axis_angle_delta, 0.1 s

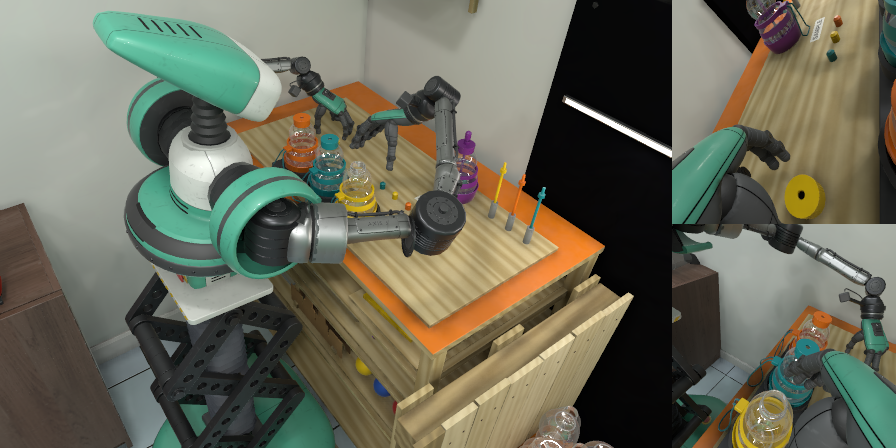R 416 -15 1095, -38 -3 -92, -15 99 2, 96, tips 15 -11 123, 21 104 124, 4 104 125, -12 104 122, -28 103 103. L 548 336 924, 0 0 -100, -63 77 0, 68, tips 15 -5 125, 24 -88 126, 6 -88 126, -10 -40 66, -21 -39 60. Base. Camera -295 -858 1848, 44 61 -66, 82 -57 2

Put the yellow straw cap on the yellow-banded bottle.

right position: 0.9 -1.4 0.2; rotation: 0.00 0.57 -0.82 18.9; gripper: 9.6; thumb: 0.0 0.0 0.0; index: 0.0 0.0 0.0; middle: 0.0 0.0 0.0; ring: 0.0 0.0 0.0; little: 0.0 0.0 0.0
left position: 0.0 0.0 0.0; gripper: 6.8; thumb: 0.0 0.0 0.0; index: 0.0 0.0 0.0; middle: 0.0 0.0 0.0; ring: 0.0 0.0 0.0; little: 0.0 0.0 0.0
base: 0.0 0.0 0.0
